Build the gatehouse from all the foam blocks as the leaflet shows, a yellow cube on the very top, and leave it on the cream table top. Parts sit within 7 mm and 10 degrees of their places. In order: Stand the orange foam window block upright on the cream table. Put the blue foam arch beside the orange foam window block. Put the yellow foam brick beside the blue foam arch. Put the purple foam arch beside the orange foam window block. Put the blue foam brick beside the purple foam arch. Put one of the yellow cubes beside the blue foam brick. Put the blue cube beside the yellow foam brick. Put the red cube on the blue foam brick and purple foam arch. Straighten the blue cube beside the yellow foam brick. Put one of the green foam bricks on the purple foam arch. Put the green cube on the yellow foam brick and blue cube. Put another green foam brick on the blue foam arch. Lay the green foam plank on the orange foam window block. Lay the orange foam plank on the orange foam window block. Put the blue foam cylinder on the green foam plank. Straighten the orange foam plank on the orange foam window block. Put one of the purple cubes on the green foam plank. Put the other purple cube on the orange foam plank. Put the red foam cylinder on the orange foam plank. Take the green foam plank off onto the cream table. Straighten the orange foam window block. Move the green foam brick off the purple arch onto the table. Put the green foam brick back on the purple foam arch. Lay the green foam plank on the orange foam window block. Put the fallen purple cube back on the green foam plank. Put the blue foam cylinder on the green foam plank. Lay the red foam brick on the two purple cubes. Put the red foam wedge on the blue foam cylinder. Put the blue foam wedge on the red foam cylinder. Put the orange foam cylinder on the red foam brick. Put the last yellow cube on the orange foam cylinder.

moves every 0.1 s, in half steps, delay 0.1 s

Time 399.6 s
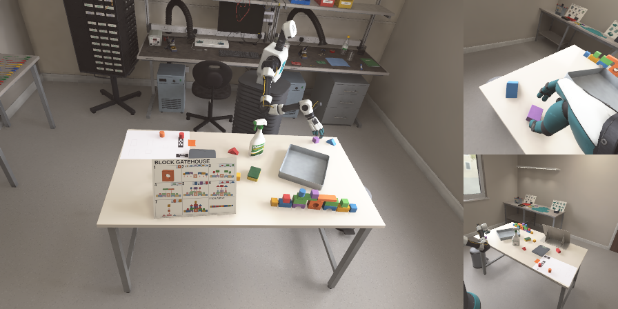C539 R681796684531594516546500411052t515514625i524580626m507580625r490540566l479539560e593784739

hold
R501520502498500501500
R500542500
R498554501
R498546501
R499536503
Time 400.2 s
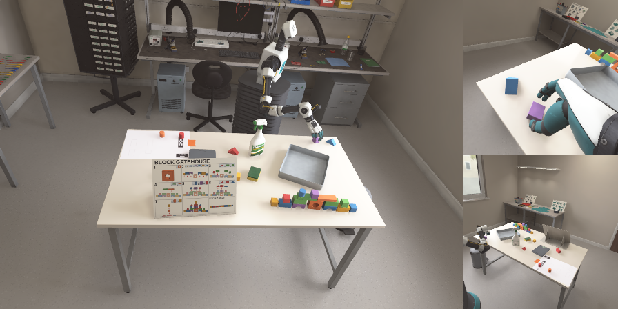C539 R681804684530594516547500412052t515514625i524580626m507580625r490540566l479539560e593788743

R499526503
R499512503
hold
hold
hold
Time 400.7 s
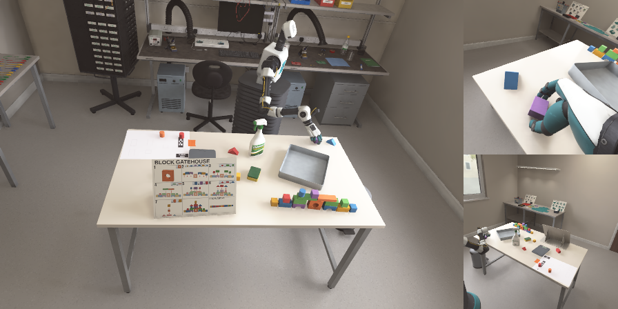C539 R681809684530594516547500411052t515514625i524580626m507580625r490540566l479539560e592789744

Rt500505500i500494500m500495500
hold
Rt500505500i500494500m500495500
Rt500505500i500493500m500495500
Rt500505500i500493500m500495500
Rt500505500i500493500m500495500
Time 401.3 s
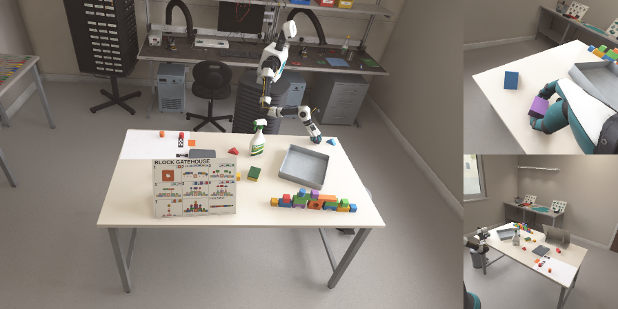C539 R681809684530594516546500411035t515521625i524570626m506572625r490540566l479539560e592789744

Rt500505500i500492500m500495500
Rt500500499i500498499m500495500
Rt500504499i500496499m500499500
Rt500509498i499495498m500498499r500500499l500500499
Rt501515497i499493498m500497498r500500497l500500497
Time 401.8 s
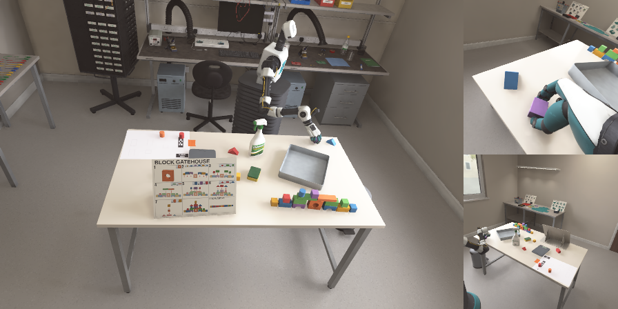C539 R681809684530594516547500411032t515520625i524567626m507568626r490540566l479539560e592789744

Rt501515497i499492498m500495498l501500497
R501494502r500500497
R501480502r500500497l501501497
R500462500
R499438492500502500500r500500497l500500498
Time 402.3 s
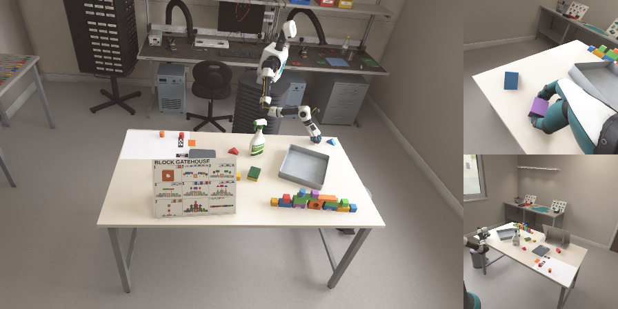C539 R681807684530594516546500411031t515522624i524567626m507568625r490540561l479540555e593788743

R498424479500504500500r500500497l500500498
R495420448500508500500
R494426420500510500500
R492432401500512500500t502513497r500501498l500501498
R492436397500514500500
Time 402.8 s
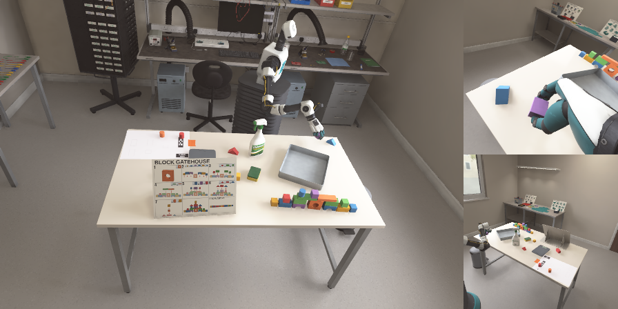C539 R680790670531594514541500409031t515522624i524567626m507568625r490540558l479540552e601779735

R490436397498514501500
R490436397497514499500t502513498m499495498r500501499l500501499
R491440404497514499500
R493446409498514501500
R494452422498512501500r499502499
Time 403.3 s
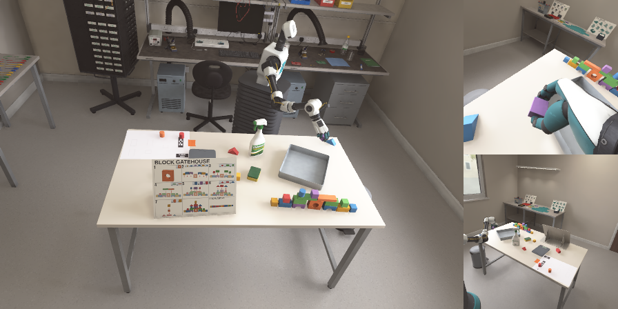C539 R678778647533594511532500405031t515522624i524567626m506568625r490541556l478541551e620762730

R494458437498508501500
R494466452498506501500
R497478473
hold
hold
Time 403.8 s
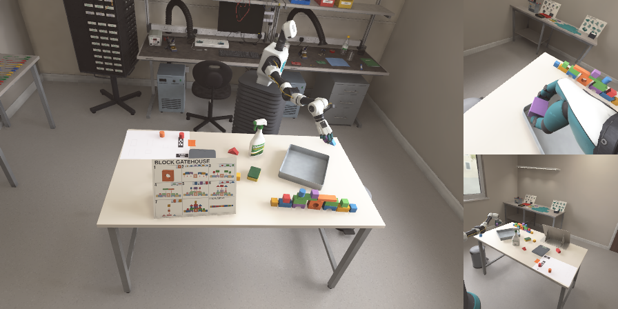C539 R678771634533594510527501404031t515522625i524567626m506568625r490543556l478542551e630743728

hold
R498496505498502501500
hold
hold
hold
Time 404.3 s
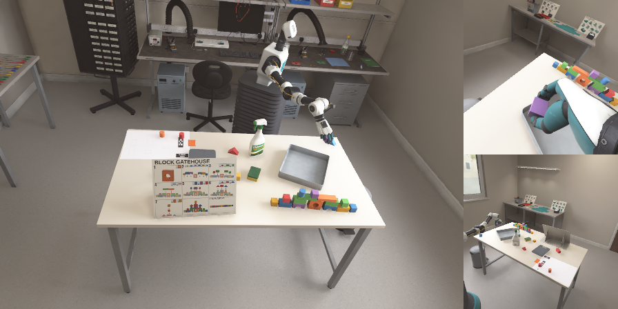C539 R678771634533594509526500403031t515522625i524567626m506568625r490543556l478542551e630744728

hold
hold
R497496508
hold
R495496509
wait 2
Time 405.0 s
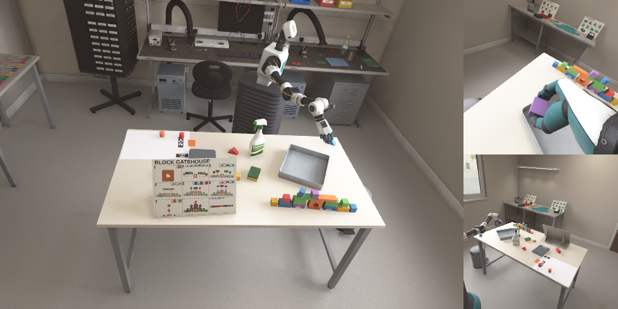C539 R677771635533594509526500403031t515522625i524567626m506568625r490543556l478542551e629745728

R498496505
B501499499
B505496498
B511491495
B518486492
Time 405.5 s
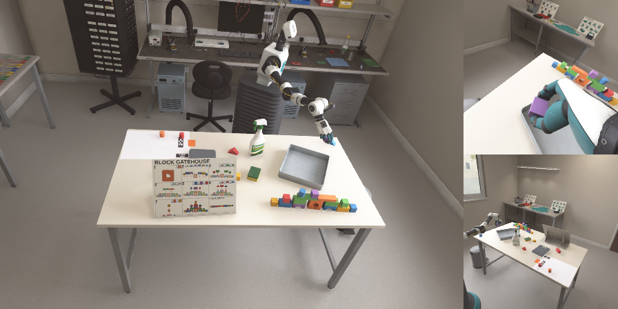C539 R677770632533594508525500403031t515522625i524567626m506568625r490543556l478542551e630745725

B524482489
B529478487
B534474484
B538470482
B542467480
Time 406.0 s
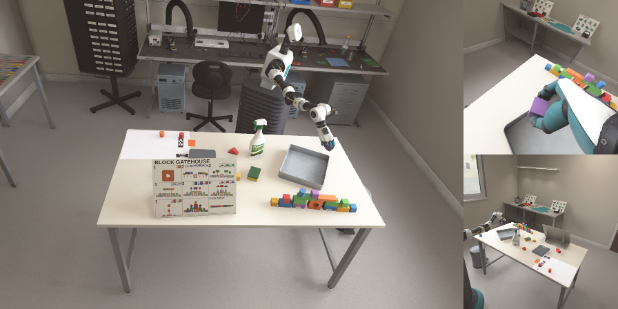C539 R673771608533594507519500402031t515522625i524567626m506568625r490543556l478542551e631745706

B544465479
B546464479
B548463478
B548462477
B548462477
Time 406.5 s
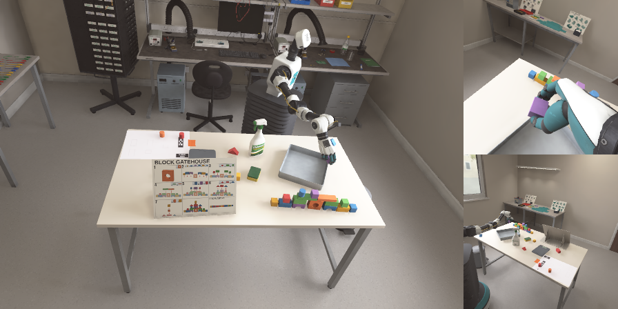C539 R667771577533594504512500401031t515522625i524567626m506568625r490543556l478542551e632745677

B548462478
B546463479
B543466480
B540469481
B536472483
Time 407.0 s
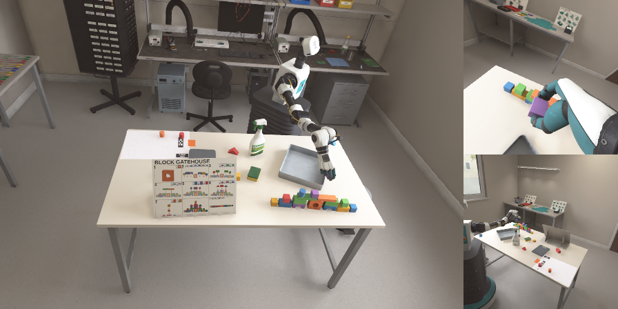C539 R658771546534594502505500400031t515522625i524567626m506568625r490543556l478542551e630745648

B532475485
B527479488
B521484490
B515488493
B509493496
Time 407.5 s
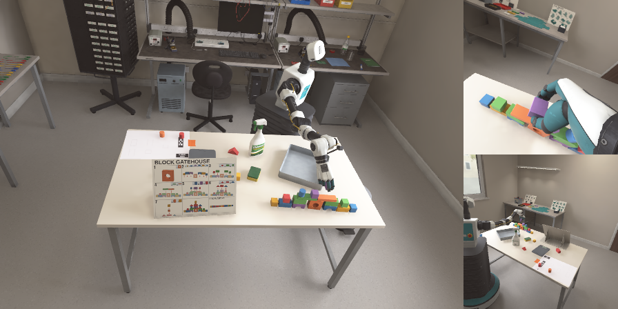C539 R652771529534594501501500400031t515522625i524567626m506568625r490543556l478542551e628746632

hold
hold
hold
hold
hold
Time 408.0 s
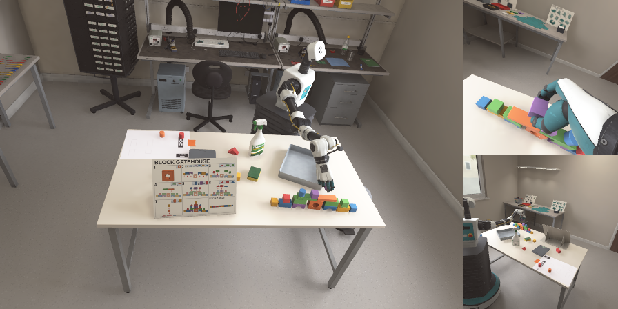C539 R651771528534594500500500400031t515522625i524567626m506568625r490543556l478542551e628745631

hold
Ri498491498m500496499
hold
hold
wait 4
R487516510499502498500
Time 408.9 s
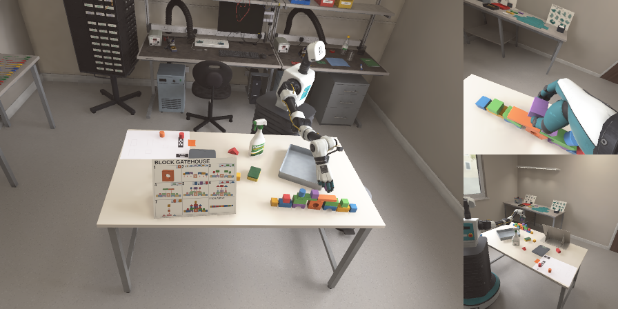C539 R651771528534594500500500400031t515522625i523567626m506568625r490543556l478542551e628745631

R477538513499506496500
R474558513
R483556508
R492548506499502498500
R497536505
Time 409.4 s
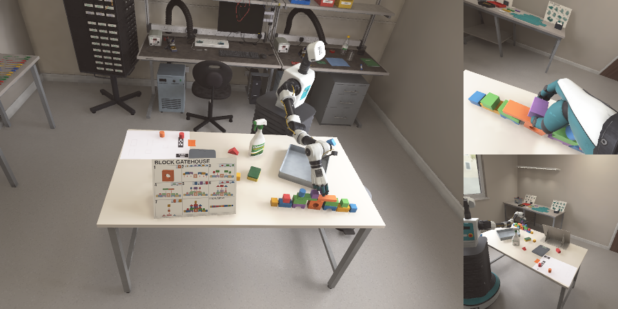C539 R647782529535593499498500400031t515522625i523567626m506568625r490543556l478542551e622757633

R499524506
R498516507
R499506506
hold
hold
